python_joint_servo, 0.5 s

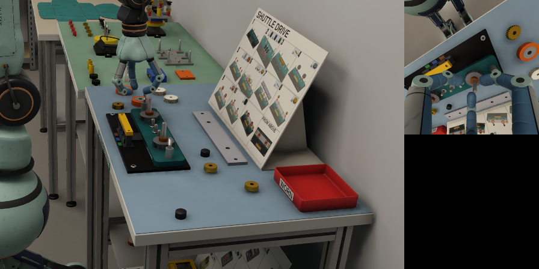R joints -11 -21 131 -5 56 -16, 266 40 93, 6 -3 -100, 86 50 4, 32, tips 0 -24 132, 21 12 132, -21 12 133. Torso joints 147. Base. Camera -41 -1401 639, 29 87 -40, 95 -29 8
arm.servo_j([-0.196, -0.364, 2.278, -0.092, 0.975, -0.285])
arm.gripper.move(0.032)
arm.move_thumb(0.000, -0.024, 0.132)
arm.move_index(0.021, 0.012, 0.132)
arm.move_middle(-0.021, 0.012, 0.133)
torso.move(0.147)
base.move(0.000, 0.000, 0.000)

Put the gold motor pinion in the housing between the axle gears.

arm.servo_j([-0.578, -0.242, 2.235, -0.136, 0.979, -0.008])
arm.gripper.move(0.033)
arm.move_thumb(0.000, -0.025, 0.132)
arm.move_middle(-0.022, 0.012, 0.133)
